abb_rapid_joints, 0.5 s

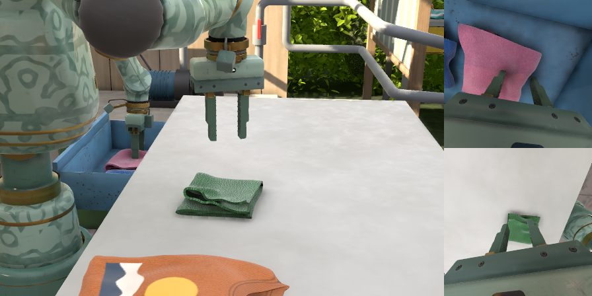R joints 55 64 -66 127 104 -109 5, 353 -275 974, 1 0 -100, -100 0 -1, 39. L joints 40 62 -102 64 115 -32 -19, 257 504 674, -4 -11 -99, 31 94 -12, 52. Torso joints 404. Base. Camera 149 -1185 1269, 20 92 -33, 98 -21 0
T_ROB_R: MoveAbsJ [55.3,63.5,-66.4,126.6,104.3,-109.3,4.7], vmax, fine, tool0;
T_ROB_R: g_MoveTo 38.5;
T_ROB_L: MoveAbsJ [39.8,62.0,-102.0,63.9,114.5,-32.0,-19.3], vmax, fine, tool0;
T_ROB_L: g_MoveTo 52.3;
Set_torso [404.2];
Set_base [0.0,0.0,0.0];

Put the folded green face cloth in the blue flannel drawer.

T_ROB_L: MoveAbsJ [45.1,67.5,-105.7,73.4,104.1,-32.0,-7.9], vmax, fine, tool0;
